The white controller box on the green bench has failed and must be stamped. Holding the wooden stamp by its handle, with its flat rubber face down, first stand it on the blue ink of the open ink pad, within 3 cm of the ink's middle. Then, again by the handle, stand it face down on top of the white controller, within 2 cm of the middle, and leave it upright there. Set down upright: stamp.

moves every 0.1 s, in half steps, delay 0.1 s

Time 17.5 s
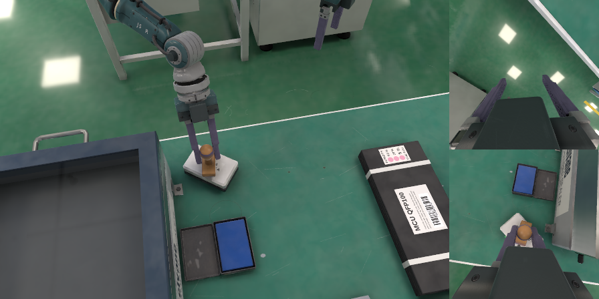C559 R482671346512586451403500476029e436602412 L556665429500600500441500419080e578608481

hold
hold
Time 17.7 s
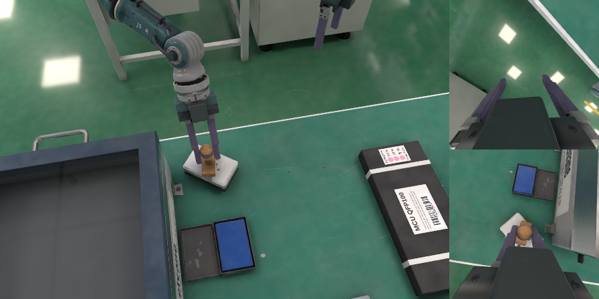C559 R482671346512586451403500476029e436602412 L556665429500600500441500419080e578608481

hold
hold
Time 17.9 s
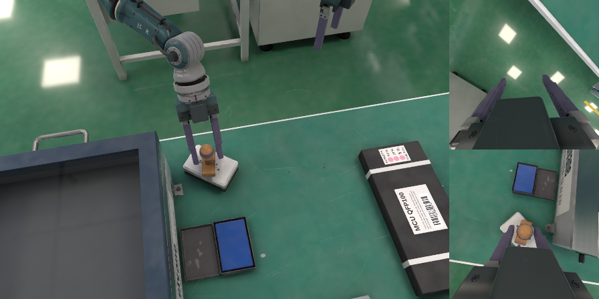C559 R482672347512587451403500476047e436602412 L556665430500600500441500419080e578608481

hold
R498486504
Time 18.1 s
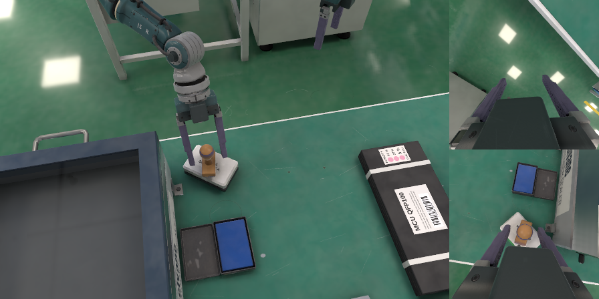C559 R482672347512587451403500476060e436602412 L556665430500600500441500419080e578608481

R496460512
R495434518e478474515
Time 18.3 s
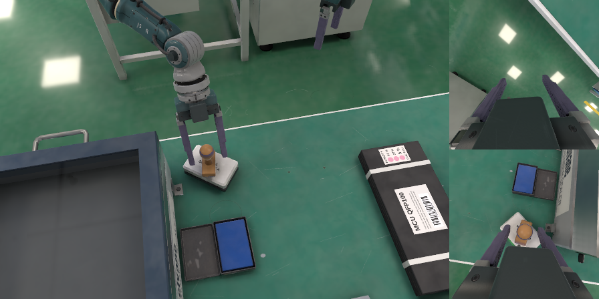C559 R482671347512587451403500476060e436601412 L556665430500600500441500419080e578608481

R495416522e485486530
R495416522e495502540
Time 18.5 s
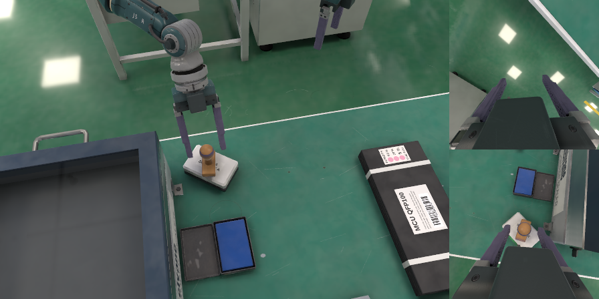C559 R481664349512587451403500476060e434599414 L556665430500600500441500419080e578608481

R495430518e507514536
R496452510e511516524
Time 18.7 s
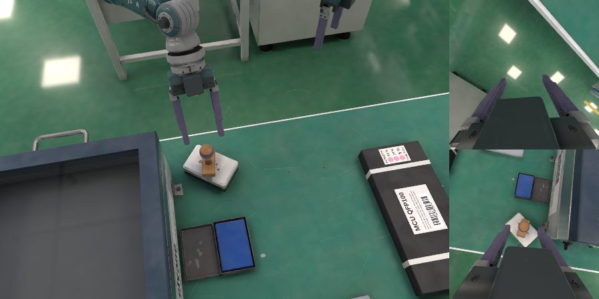C559 R481655351512587451403500476060e433598418 L556665430500600500441500419080e578608481

R500478504
R500494500
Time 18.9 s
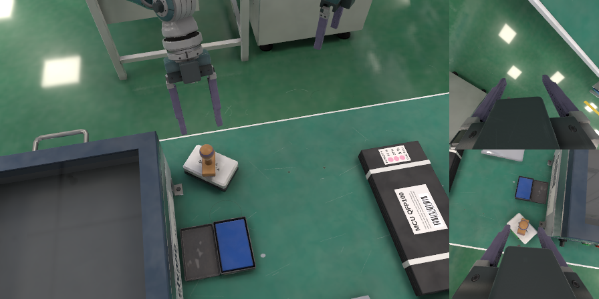C559 R480649353512587451403500476060e434600421 L556665430500600500441500419080e578608481

hold
hold
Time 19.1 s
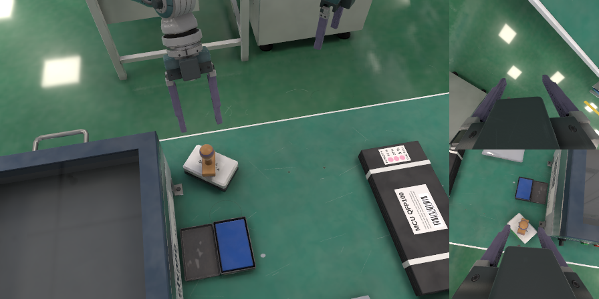C559 R480648353512587451403500476060e434600421 L556665430500600500441500419080e578608481

hold
hold
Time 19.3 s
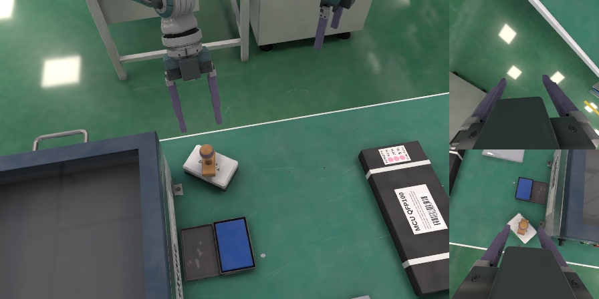C559 R480648353512587451403500476060e434600421 L556665430500600500441500419080e578608481

hold
hold
